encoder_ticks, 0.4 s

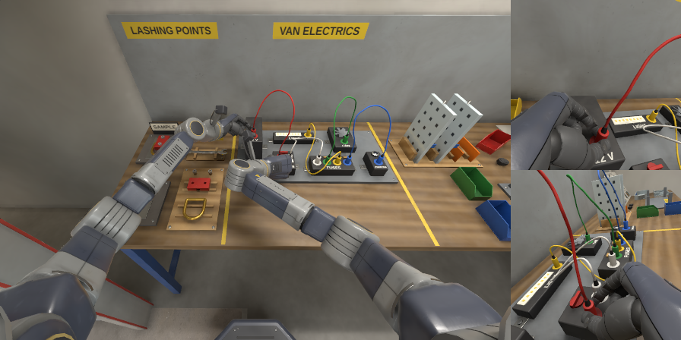R joints -7 48 -56 57 -25 -97 153, 639 -82 70, 76 -7 -64, 0 -99 10, 1, tips 20 36 123, 17 60 126, 6 45 63, -10 43 56, -22 42 51. L joints 17 59 -55 47 83 -35 16, 716 14 121, 7 -78 -62, -100 -1 -9, 0, tips 21 -39 124, 16 -63 126, 6 -45 62, -10 -43 56, -22 -42 51. Torso joints 554. Base. Head 0 49. Camera 106 1 613, 66 0 -75, 0 -100 0
1965,2595,1413,2701,1765,939,3784,1,20,36,123,17,60,126,6,45,63,-10,43,56,-22,42,51,2241,2715,1427,2587,2991,1647,2228,0,21,-39,124,16,-63,126,6,-45,62,-10,-43,56,-22,-42,51,554,0,0,2048,2048,2601

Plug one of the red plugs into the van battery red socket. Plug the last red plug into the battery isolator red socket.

1979,2603,1396,2727,1786,918,3770,5,19,34,124,16,63,127,6,45,63,-10,43,56,-22,42,51,2251,2728,1411,2610,2964,1627,2277,4,21,-36,124,16,-66,126,6,-45,62,-10,-43,56,-22,-42,51,553,0,0,2048,2049,2601
